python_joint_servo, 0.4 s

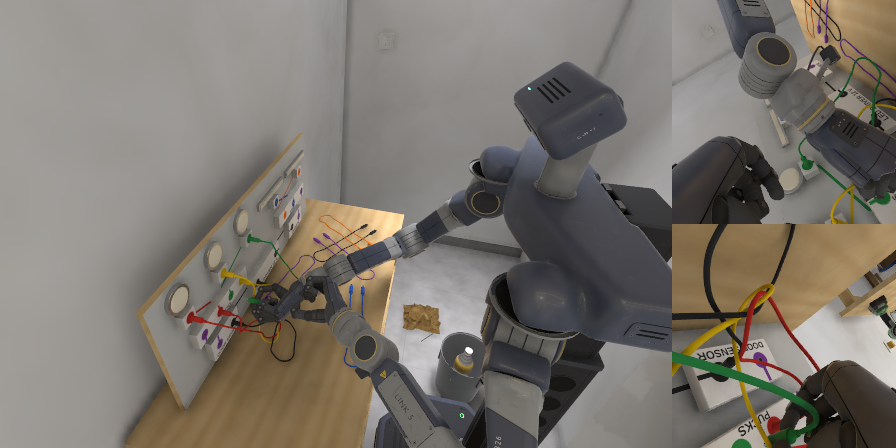R joints 17 37 -68 83 1 -28 -84, 629 58 166, 100 6 6, -2 85 -53, 1, tips 18 34 106, 18 57 109, 6 45 63, -10 43 56, -22 42 51. L joints 76 73 -105 126 15 -11 -30, 491 115 275, 98 -9 -19, 10 100 0, 11, tips 18 -29 107, 18 -66 108, 6 -44 74, -10 -40 66, -22 -39 60. Torso joints 636. Base. Camera 302 626 878, 16 -79 -59, -98 -21 2
right.servo_j([0.294, 0.653, -1.180, 1.442, 0.016, -0.483, -1.457])
right.gripper.move(0.001)
right.move_thumb(0.018, 0.034, 0.106)
right.move_index(0.018, 0.057, 0.109)
right.move_middle(0.006, 0.045, 0.063)
right.move_ring(-0.010, 0.043, 0.056)
right.move_little(-0.022, 0.042, 0.051)
left.servo_j([1.331, 1.268, -1.838, 2.191, 0.256, -0.196, -0.527])
left.gripper.move(0.011)
left.move_thumb(0.018, -0.029, 0.107)
left.move_index(0.018, -0.066, 0.108)
left.move_middle(0.006, -0.044, 0.074)
left.move_ring(-0.010, -0.040, 0.066)
left.move_little(-0.022, -0.039, 0.060)
torso.move(0.636)
base.move(0.000, 0.000, 0.000)

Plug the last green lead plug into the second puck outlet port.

right.gripper.move(0.000)
right.move_thumb(0.019, 0.046, 0.100)
right.move_index(0.021, 0.044, 0.101)
right.move_middle(0.006, 0.044, 0.063)
right.move_ring(-0.010, 0.042, 0.056)
right.move_little(-0.021, 0.041, 0.051)
left.servo_j([1.362, 1.197, -1.876, 2.098, 0.159, 0.041, -0.612])
left.gripper.move(0.012)
left.move_index(0.018, -0.065, 0.108)
left.move_little(-0.021, -0.039, 0.060)
